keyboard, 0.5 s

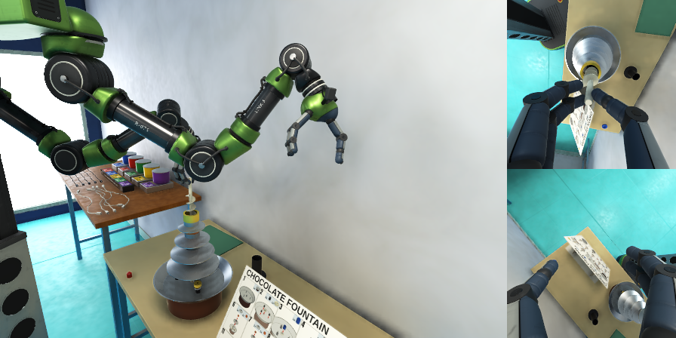R 148 141 636, -11 85 -51, -98 -19 -10, 97, tips 0 -58 146, 12 56 147, -12 56 147. L -216 309 931, -1 100 -3, 66 3 75, 8, tips 0 8 145, 12 -20 146, -12 -12 146. Base. Camera 810, 1 28 96, 100 -2 0

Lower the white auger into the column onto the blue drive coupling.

L> f73 x8
